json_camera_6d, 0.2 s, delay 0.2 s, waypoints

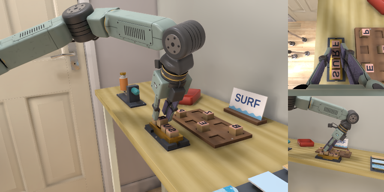R 51 50 657, -13 69 71, 93 -16 33, 25. Camera 303, -7 -96 -28
{"arm": {"position": [0.051, 0.050, 0.657], "rotation": [-0.344, -0.708, 0.617, 0.930, -0.164, 0.330], "gripper": 0.025}}

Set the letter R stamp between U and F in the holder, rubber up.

{"arm": {"position": [0.052, 0.059, 0.660], "rotation": [-0.343, -0.707, 0.618, 0.930, -0.164, 0.329], "gripper": 0.017}}
